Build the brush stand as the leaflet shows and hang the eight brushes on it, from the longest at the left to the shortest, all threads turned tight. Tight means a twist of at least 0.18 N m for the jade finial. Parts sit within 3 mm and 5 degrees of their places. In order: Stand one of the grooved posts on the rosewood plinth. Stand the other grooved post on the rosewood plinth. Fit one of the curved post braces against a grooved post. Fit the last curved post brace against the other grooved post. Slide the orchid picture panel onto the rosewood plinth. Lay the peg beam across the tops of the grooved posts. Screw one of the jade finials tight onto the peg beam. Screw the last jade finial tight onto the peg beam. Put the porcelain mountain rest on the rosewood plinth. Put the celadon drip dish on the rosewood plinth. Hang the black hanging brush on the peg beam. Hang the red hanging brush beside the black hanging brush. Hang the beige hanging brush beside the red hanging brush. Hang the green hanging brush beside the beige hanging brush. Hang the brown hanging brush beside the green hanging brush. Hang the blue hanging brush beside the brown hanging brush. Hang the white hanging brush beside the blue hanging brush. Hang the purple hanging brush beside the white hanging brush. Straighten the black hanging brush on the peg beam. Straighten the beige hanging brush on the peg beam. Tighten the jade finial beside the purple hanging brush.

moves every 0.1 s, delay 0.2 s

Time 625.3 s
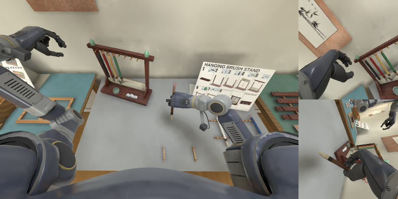C558 R534626325495580560401491504010t515533624i524558625m506558625r490542559l479540554e604616239 L408565354510583555485556418022t515472625i524435625m506435626r490460566l478461560e412609291 E500557

R450489514518503497500e448529516
R452490514518503497500e444526508
R461494511515503497500
R472496507511502498500
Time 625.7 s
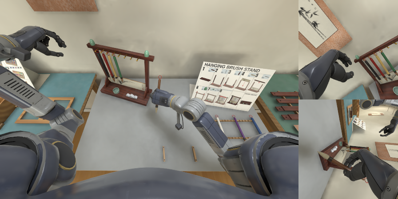C558 R512620332501561579400493506010t515533624i524558625m506558625r490542559l479540554e586628248 L408564354510583555485556418022t515472625i524435625m506435626r490460566l478461560e412609291 E500557

R478496507509501498500
R478497507509501498500e472505496
R477498507509501498500e487501509
R476497508509501498500e502497527
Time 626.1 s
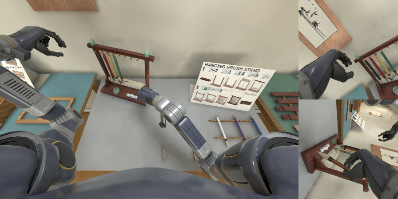C558 R497616338506544590400495509010t515533624i524558625m506558625r490542559l479540554e565635247 L408564354510583555485556418022t515472625i524435625m506435626r490460566l478461560e413609291 E500557

R474496509509501499500e506494538
R473495510510501499500e503492540
R466495515512502498500e493490544
R459496521513502498500e482487548
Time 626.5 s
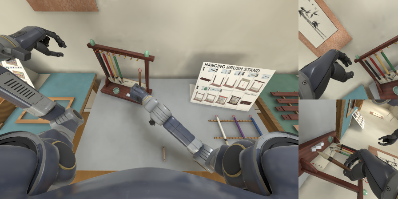C558 R487615342509533594401497510010t515533624i524558625m506558625r490542559l479540554e566634257 L408565354510583555485556418022t515472625i524435625m506435626r490460566l478461560e413609291 E500557

R456497526512501499500e476484546
R458498530511501499500
R465499530509501499500
R474500528507500499500
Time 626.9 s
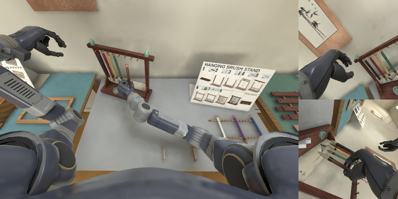C558 R468612353513514598401498513010t515533624i524558625m506558625r490542559l479540554e557626282 L408564354510583555485556418022t515472625i524435625m506435626r490460566l478461560e413609291 E500557

R486500525505500499500
R495500522503500500500
R502501518
R505501513
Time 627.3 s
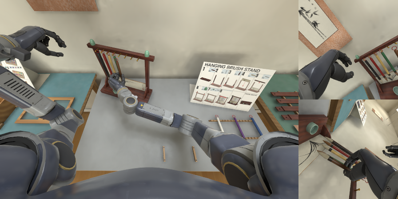C558 R458612364514505599401498514010t515533624i524558625m506558625r490542559l479540554e550621289 L408564354510583555485556418022t515472625i524435625m506435626r490460566l478461560e413609290 E500557

R505500507
hold
hold
hold
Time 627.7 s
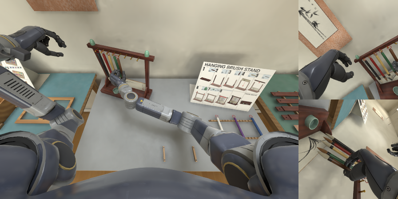C558 R459612371514504599401498514010t515533624i524558625m506558625r490542559l479540554e550620291 L408564354510583555485556418022t515472625i524435625m506435626r490460566l478461560e413609290 E500557

hold
hold
R502499499
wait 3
R501501499501500499500
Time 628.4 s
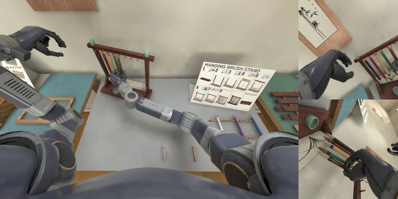C558 R459612371514504599401498514010t515533624i524558625m506558625r490542559l479540554e550620291 L408564354510583555485556418022t515472625i524435625m506435626r490460566l478461560e413609290 E500557

R501503500
R501503502
R502501503500500499500
R503500505
R504500507
